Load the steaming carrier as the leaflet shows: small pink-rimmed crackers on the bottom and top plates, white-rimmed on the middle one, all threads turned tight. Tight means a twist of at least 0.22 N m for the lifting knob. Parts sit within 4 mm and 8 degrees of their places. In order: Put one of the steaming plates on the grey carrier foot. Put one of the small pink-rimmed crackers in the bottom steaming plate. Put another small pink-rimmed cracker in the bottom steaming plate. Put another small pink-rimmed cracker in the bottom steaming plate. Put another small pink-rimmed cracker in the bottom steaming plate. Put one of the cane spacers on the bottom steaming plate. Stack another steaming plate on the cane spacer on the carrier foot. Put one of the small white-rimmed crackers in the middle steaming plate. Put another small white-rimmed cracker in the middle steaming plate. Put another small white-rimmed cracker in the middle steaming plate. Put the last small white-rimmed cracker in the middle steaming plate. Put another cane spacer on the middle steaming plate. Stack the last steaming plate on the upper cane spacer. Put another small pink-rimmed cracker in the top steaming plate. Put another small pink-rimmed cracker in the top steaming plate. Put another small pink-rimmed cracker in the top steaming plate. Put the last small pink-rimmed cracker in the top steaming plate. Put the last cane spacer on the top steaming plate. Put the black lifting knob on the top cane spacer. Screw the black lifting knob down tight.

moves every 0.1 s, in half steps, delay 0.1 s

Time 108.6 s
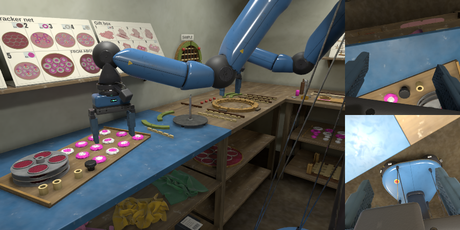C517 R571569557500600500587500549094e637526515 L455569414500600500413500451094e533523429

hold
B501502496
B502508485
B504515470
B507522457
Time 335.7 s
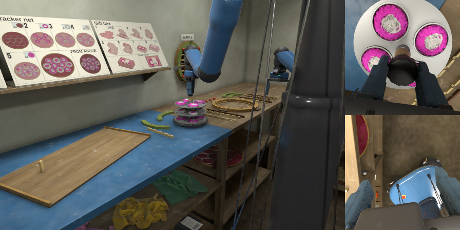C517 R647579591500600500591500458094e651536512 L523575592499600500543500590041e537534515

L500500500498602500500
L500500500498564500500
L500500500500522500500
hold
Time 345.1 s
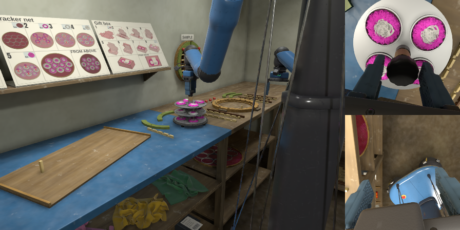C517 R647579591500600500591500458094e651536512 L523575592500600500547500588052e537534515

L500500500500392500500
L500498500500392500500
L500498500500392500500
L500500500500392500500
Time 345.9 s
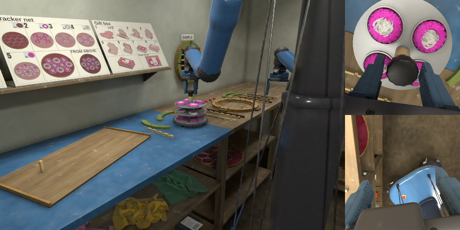C517 R647579591500600500591500458094e651536512 L523575592500600500408500539052e537534516

L500500500500390500500
L500500500500390500500
L500500500502392500500
L500500500502392500500
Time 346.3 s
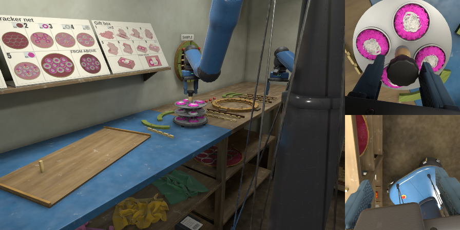C517 R647579591500600500591500458094e651536512 L523575592500600500414500450052e537534515

L500498500500390500500
L500498500500392500500
L500500500500392500500
L500500498500392500500
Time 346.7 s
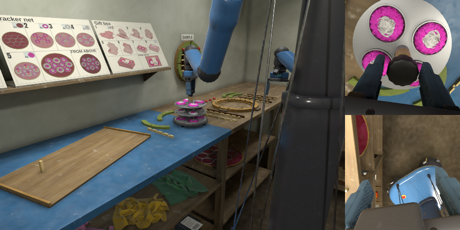C517 R647579591500600500591500458094e651536512 L523575592500600500478500402052e537534515

L500498498500390500500
L500500500502390500500
L500500500502392500500
L500498500500392500500
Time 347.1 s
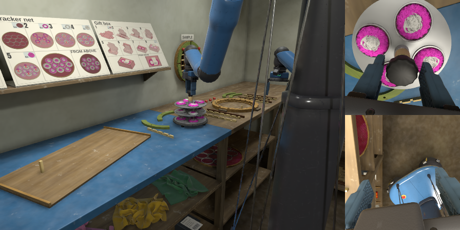C517 R647579591500600500591500458094e651536512 L523575592500600500549500413052e537534515

L500498500500390500500
L500500500500390500500
L500500498500416500500
L500498500500460500500
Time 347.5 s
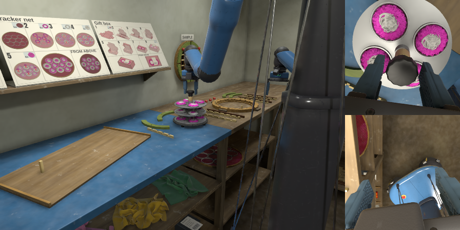C517 R647579591500600500591500458094e651536512 L523575592500600500599500485052e537534515

hold
L500500500
hold
L500500498500500500485
hold
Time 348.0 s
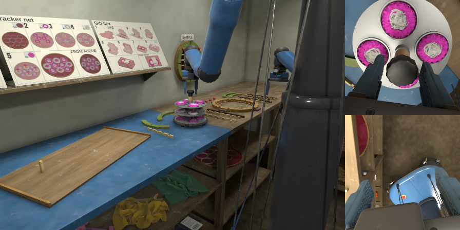C517 R647579591500600500591500458094e651536512 L523575592500600500600500494052e537534515

hold
hold
hold
hold
L500498500500526500500
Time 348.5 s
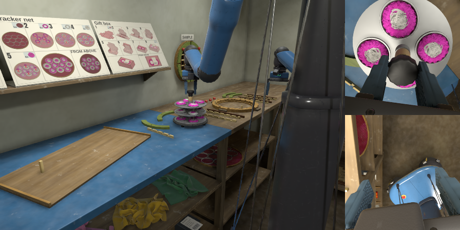C517 R647579591500600500591500458094e651536512 L523575592500600500600500495041e537534515

L500498500500570500500
L500498500500598500500
L500498500500608500500
L502498500500608500500
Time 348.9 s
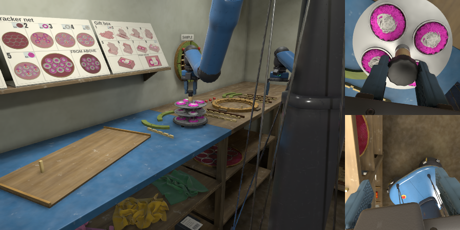C517 R647579591500600500591500458094e651536512 L523575592500600500588500452041e537534515

L502498500500608500500
L502498500500610500500
L502500500500610500500
L502500500500610500500
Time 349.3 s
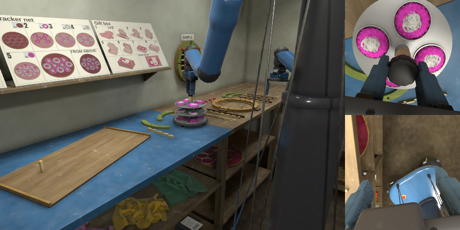C517 R647579591500600500591500458094e651536512 L523575592500600500524500403041e537534515

L502500498500610500500
L502500498498608500500
L502500498498608500500
L502500498498610500500
